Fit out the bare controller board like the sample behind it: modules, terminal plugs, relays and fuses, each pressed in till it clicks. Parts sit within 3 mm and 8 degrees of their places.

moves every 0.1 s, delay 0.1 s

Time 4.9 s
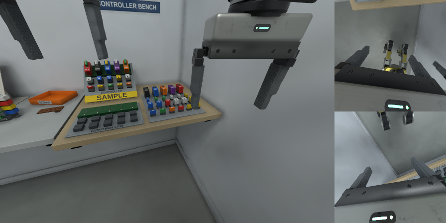C531 R532529300500600500400500499110e597486272 L461509310500600500600500501110e416477259 E500531

hold
R500498500 L500498500
R500494500e500493500 L500493500e500493500
R500487500e500486500 L500487500e500486500
R500481500e500481500 L500481500e500481500
R500476500e499479500 L500477500e501479500
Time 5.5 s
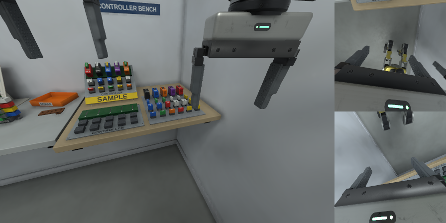C531 R532528300500600500400500499110e597486272 L461509310500600500600500501110e416477259 E500531

R500475500e499478500 L500475500e501478500
R500476500e500478500 L500476500e501478500
R500478500e500479500 L500478500e500479500
R500480500e500479500 L500479500e500480500
R500480500e500480500 L500480500e500480500
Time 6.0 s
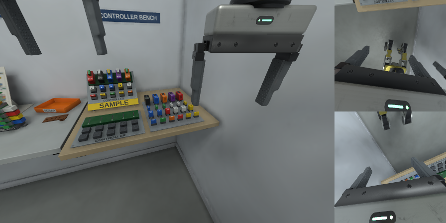C531 R532527300500600500400500499110e597486271 L461508310500600500600500501110e416477259 E500531

R500479500e500480500 L500480500e500480500
R500480500e500480500 L500480500e500480500
R500481500e500480500 L500480500e500480500
R500481500e500480500 L500481500e500480500
R500481500e500480500 L500481500e500480500
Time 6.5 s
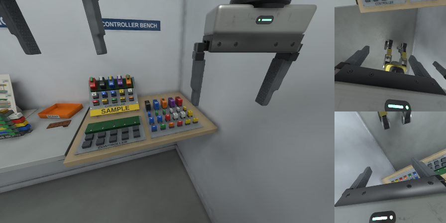C531 R532527300500600500400500499110e597486271 L461508310500600500600500501110e416477259 E500531

R500481500e500480500 L500481500e500480500
R500480500e500480500 L500480500e500480500
R500482500e501481500 L500483500e499480500
R500488500e502483501 L500488500e497483500
L500495500
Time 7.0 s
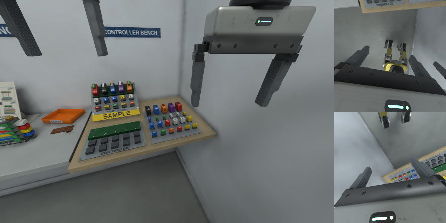C531 R532528300500600500400500499110e597486272 L461509310500600500600500501110e416477259 E500531

hold
hold
R500498500
hold
L500499500
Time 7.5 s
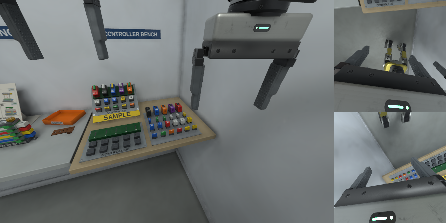C531 R532529300500600500400500499110e597486272 L461510310500600500600500501110e416477259 E500531

R500500500 B500500506
B500500518
B500500532
B500500544
R499500500 L499500499 B500500555
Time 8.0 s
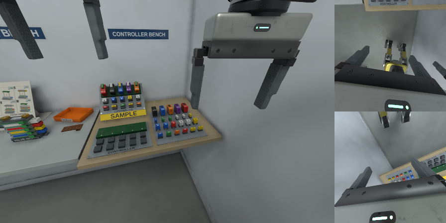C531 R532529300500600500400500499110e597486272 L461509310500600500600500501110e416477259 E500531

L499500499 B500500564
B500500570
R499500500 B500500574
B500500575
B500500573
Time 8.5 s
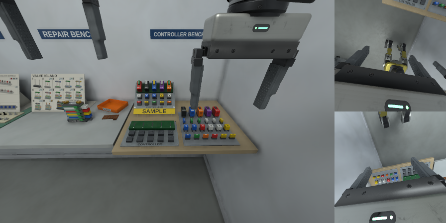C531 R532529300500600500400500499110e597486272 L460509310500600500600500501110e415477259 E500531

R500499500 B500500569
B500500562
B500500553
B500500542
R501500500 B500500530
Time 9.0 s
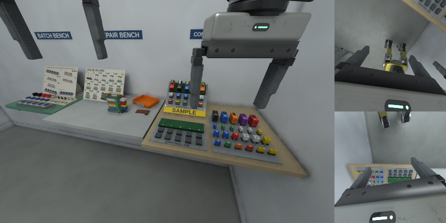C531 R532529300500600500400500499110e597486272 L461509310500600500600500501110e415477259 E500531

B500500516
R502500500 L501500501 B503500504
B511500500
B523500500
R499501502 B535500501
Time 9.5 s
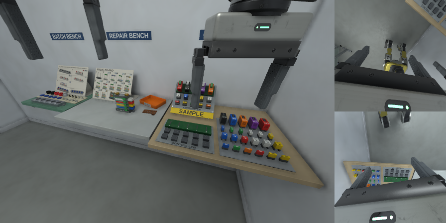C530 R532529300500600500400500499110e597487272 L461509310500600500600500501110e415477259 E500531

B545500501
B553500502
B560500502
L500500501 B564500502
B565500502
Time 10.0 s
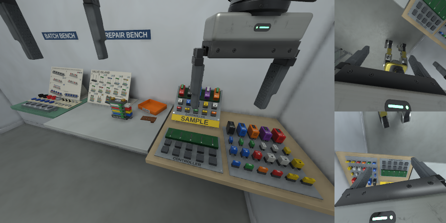C531 R532529300500600500400500499110e597487272 L461509310500600500600500501110e416477259 E500531

B563500503
B560500502
B555501502
B547501501
B537500501
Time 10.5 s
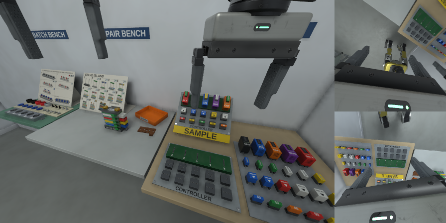C531 R532529300500600500400500499110e597486271 L461509310500600500600500501110e416477258 E500531

B526499501
B515500501
hold
hold
hold
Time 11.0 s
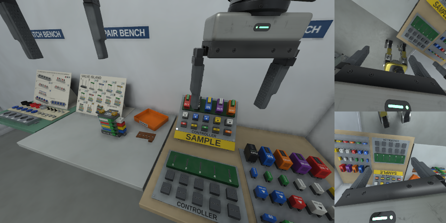C531 R532529300500600500400500499110e597487272 L461509310500600500600500501110e416477259 E500531

hold
hold
hold
hold
R511505501500508500460
R523510503500516500460
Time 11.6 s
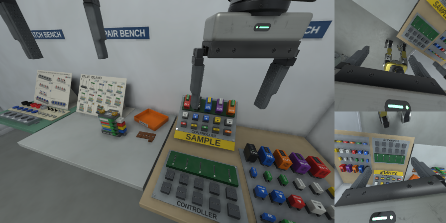C531 R533529300500600500400500500110e599487271 L461509310500600500600500501110e416477259 E500531

R534514504500519500460
R541517504500519500466e529516484
R546520505500519500500e532519481
R549522506500519500500e532524481
R550523507500519500500e530527482
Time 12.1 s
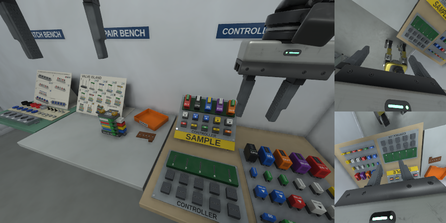C531 R553538303500600500406500535046e615497263 L461509310500600500600500501110e416477259 E500531

R550523507500519499500e527528482
R549522507500519499500e524529482
R549523507500519499500e521530482
R549523508500520500500e518530483
R550523508500520500500e515528483
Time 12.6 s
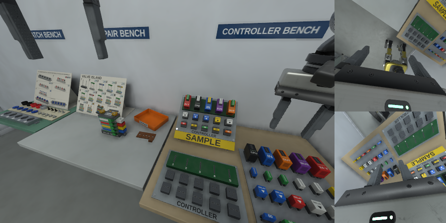C531 R580551307500600500425500566046e628513253 L461509310500600500600500501110e416477259 E500531

R549524508500519499500
R549524509500519499500
R549525510500519499500
R548526510500519499500
R548525511500519499500
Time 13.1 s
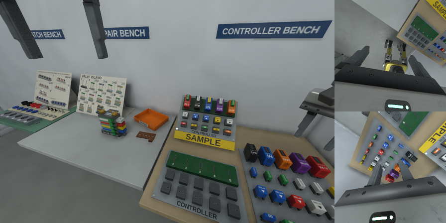C531 R607564311500600500453500588046e633526246 L461509310500600500600500501110e416477259 E500531

R548525512500519499500
R547527513501519499500
R546527513501519499500e501509504
R546527514501519500500
R545529515500519500500
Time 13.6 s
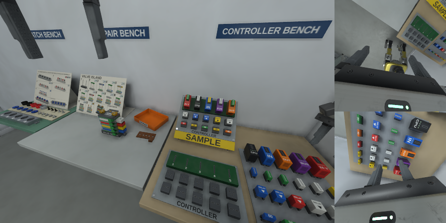C531 R632579318500600499488501599046e633531247 L461509310500600500600500501110e416477259 E500531

R544529517501519499500
R542529518501519499500
R537527518501519499500
R531524517501519499500
R524519515501519499500
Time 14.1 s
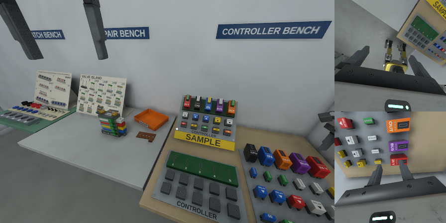C531 R654594326500600499524501597046e629531260 L461510310500600500600500501110e416477259 E500531

R517514512501521500500
R508508508501531500500
R502502504501541499500
R499499502501546499500
R500500501500547500500
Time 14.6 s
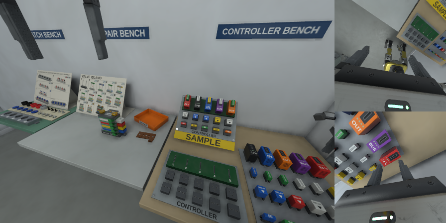C531 R661599330500600500573500568046e626533267 L461510310500600500600500501110e416477259 E500531

R500500501500548500500
R499500501500548500500
R500500500500548500500
R500500500500544500500
R500500500500527500500
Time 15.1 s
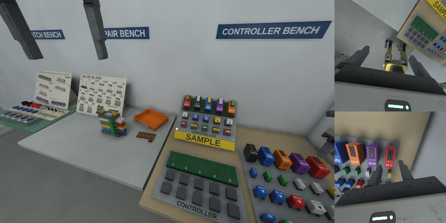C531 R661600330500600500599500486046e626533268 L461510310500600500600500501110e416477259 E500531

R500500500500510500500
hold
hold
E498500
E481504
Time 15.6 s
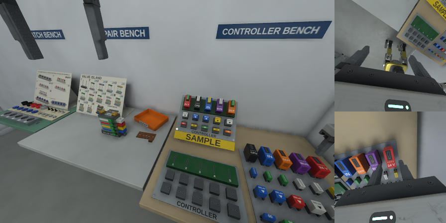C531 R660600330500600500595500470046e626533268 L461510310500600500600500501110e416477259 E500531

E452510
E419517
E396522
E391523
E407520
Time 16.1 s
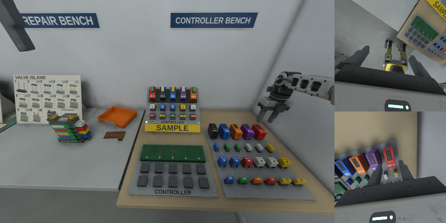C536 R609598383500600500600500510046e601531313 L432508287500600500592500540110e411476222 E477536

E439513
hold
hold
hold
hold
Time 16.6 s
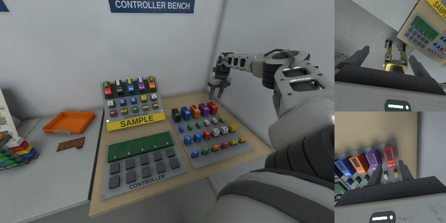C538 R574597402500600500595500531046e582530331 L422507271500600500581500559110e415475202 E464538

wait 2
R500512499
R500524498501500500500
R500532498
R500533499
R500528500
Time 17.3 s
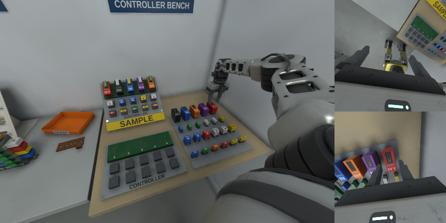C538 R574607401500600500595500531046e581535332 L422507270500600500581500559110e415475202 E464538

R500520500
R499510500
hold
hold
R500499500500500500460
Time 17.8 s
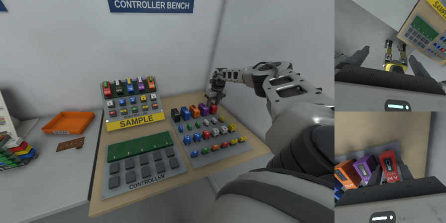C538 R574615401500600501595500531046e579538333 L422507271500600500581500559110e415475202 E464538

R501500500500500500460
R501500500500500500463
hold
R500500500
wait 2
R500494500
R500486500
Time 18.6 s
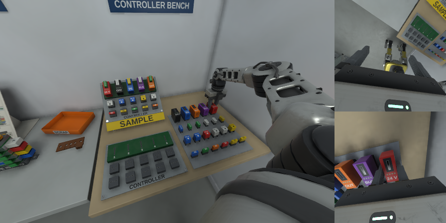C538 R574614401500600500595500531031e580537332 L422507271500600500581500559110e415475202 E464538

R499476500
R496469498
R487466492
R476467485
R465478479
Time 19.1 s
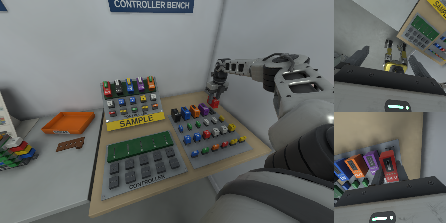C538 R570600399500600501595500531031e586530329 L422507271500600500581500559110e415475202 E464538

R458490475
R454497474
R454499473
R454500473
R454501473
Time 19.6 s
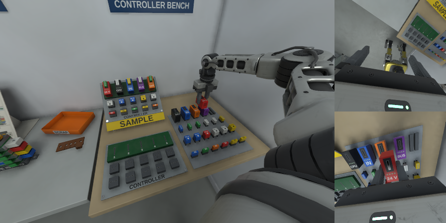C538 R547595385500600501595499531031e588528327 L422507271500600500581500559110e415475202 E464538

R454501473e487493507
R454500473e484491508
R454499474
R455500474
R455500473
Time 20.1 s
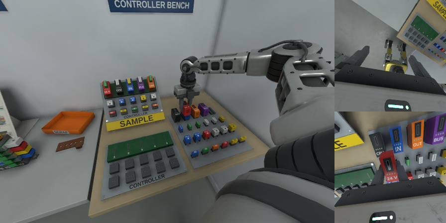C538 R522595371500600501595499531031e579525332 L422507271500600500581500559110e415475203 E464538

R454500473
R454500473e468492510
R454500473e465492509
R455500473e464492507
R455500474
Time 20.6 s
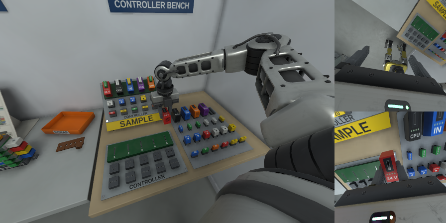C538 R497596356500600501595499531031e562521337 L422507270500600500581500559110e415475202 E464538

R455499474
R454500473
R454500473
R454500473
R455501473
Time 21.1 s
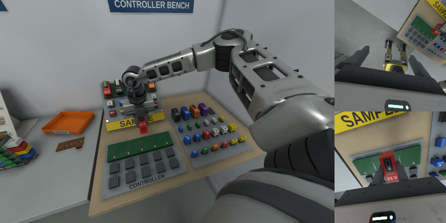C538 R473596342500600501595499531031e539520337 L422507271500600500581500559110e415475202 E464538

R455503474
R457509475
R461515478
R472521484e468510489
R482523490e478511492
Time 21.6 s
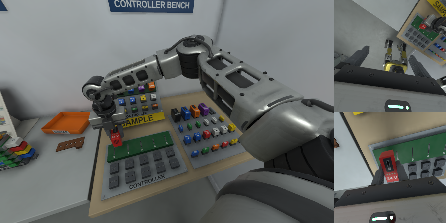C538 R450601328501600500595499531031e517525332 L422507271500600500581500559110e415475202 E464538

R492519495
R497513498
R499507500
R500504500
hold
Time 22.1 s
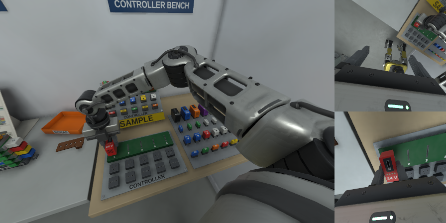C538 R446608326500600501595500531031e514528331 L422507271500600500581500559110e415475202 E464538

hold
hold
R501503500
R502508500
R501511500
R500511501
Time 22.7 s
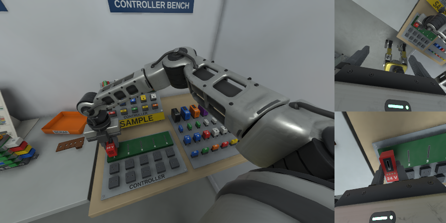C538 R447611326500600500595500531031e514530331 L422507271500600500581500559110e415475202 E464538

R500511501
R501514500
R501513500
hold
R501506500
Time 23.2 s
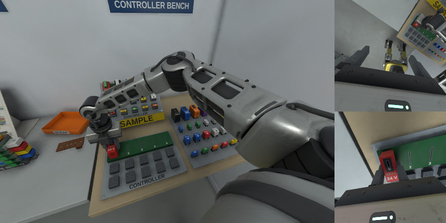C538 R447613327500600501595500531031e513531331 L422507271500600500581500559110e415475203 E464538

R501503500
R501502500
hold
hold
R500500500
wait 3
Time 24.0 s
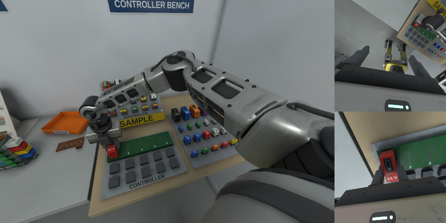C538 R447613326500600501595500531031e514531331 L422507271500600500581500559110e415475202 E464538

R500500500500500500515
hold
hold
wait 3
R501494500
R501486500
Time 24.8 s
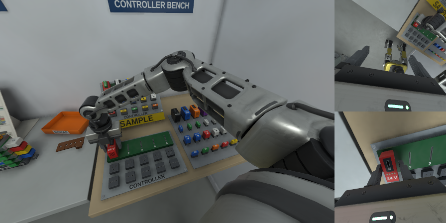C538 R447613326500600501595500531046e514530331 L422507271500600500581500559110e415475202 E464538

R503476501
R507470505
R519473516
R532481526
R540491532
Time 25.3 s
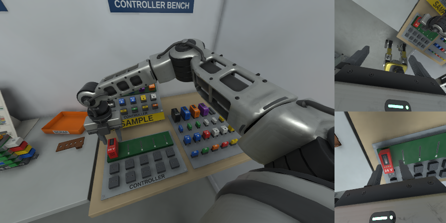C538 R453600331500600501595500531046e524523334 L422507271500600500581500559110e415475203 E464538

R542497533
R541500533
R541500534
R542500534
R542500534e534500501
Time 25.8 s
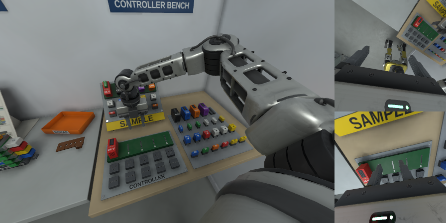C538 R475598349500600501595500531046e546523338 L422507271500600500581500559110e415475202 E464538

R542501533e532499499
R541500534
R542500534
R542500534
R540502532
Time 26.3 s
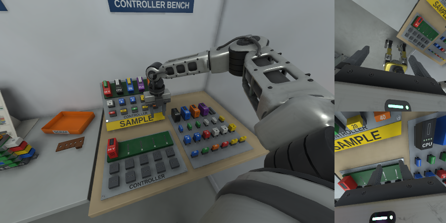C538 R498598368500600501595500531046e562524337 L422507271500600500581500559110e415475203 E464538

R538503531
R533505526
R526506521
R516507514
R509508508
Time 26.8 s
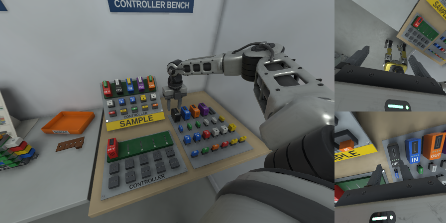C538 R515601382500600500595500531046e569528336 L422507270500600500581500559110e415475202 E464538

R504506503
hold
hold
R499514500499500500500
R499527500
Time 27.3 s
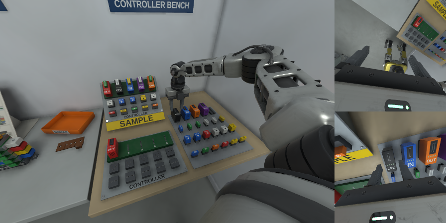C538 R517603383500600501595500531046e568529337 L422507271500600500581500559110e415475203 E464538

R500529500
R500521500
R500511500
hold
R500500500
